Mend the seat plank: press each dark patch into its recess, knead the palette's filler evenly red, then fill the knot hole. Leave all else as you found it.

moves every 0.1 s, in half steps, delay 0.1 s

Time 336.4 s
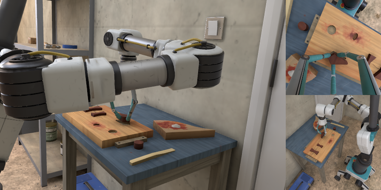C513 R488576478500600499444500583031t500482699i517511698m476514700e535514401

R498498504t499511497i483497495m527486490
hold
hold
R497500501
Re498494495
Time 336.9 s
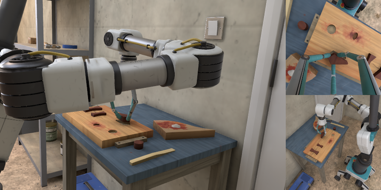C513 R488576479500600499444500583031t500482699i518511698m476514700e535514401

R497502501e495488491
Re491482487
Rt499511497i482498495e489482486
Re487480485
R498500499e485478484
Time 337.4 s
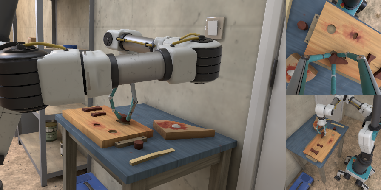C513 R488576479500600499444500583031t500483699i518512698m476514700e534511400

Re484476486
R498498499501500498500e486478487
R497498501e489482490
R497498501e493488492
hold
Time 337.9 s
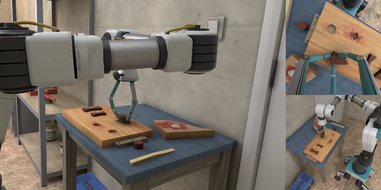C513 R488576478500600499444501583031t500483699i517512698m476514700e531506398

Rt499510497m528486490
hold
hold
hold
R498496499500496500500
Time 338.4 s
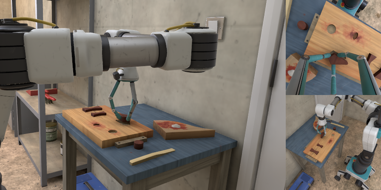C513 R488576479500600500444500583032t500483698i517512698m476514700e530505397

R498498495500488500500
R500500491500480500500
R500502491
R498504495
R496506498
